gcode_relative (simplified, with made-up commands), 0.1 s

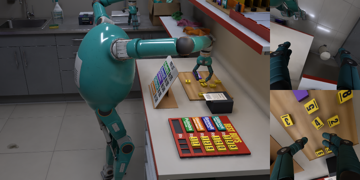R 508 -278 80, 0 1 -100, 78 -63 -1, 39, tips 0 -29 146, 12 28 147, -12 28 147. L 268 365 272, -1 0 -100, -3 100 0, 126, tips 0 75 145, 12 -74 147, -12 -74 147. Base. Camera -396 -1658 822, 28 84 -46, 95 -32 -1

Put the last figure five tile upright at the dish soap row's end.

T1 G91 G1 X10.3 Y16.3 Z-5.9 A0.0 B-0.1 C5.4 S39.3
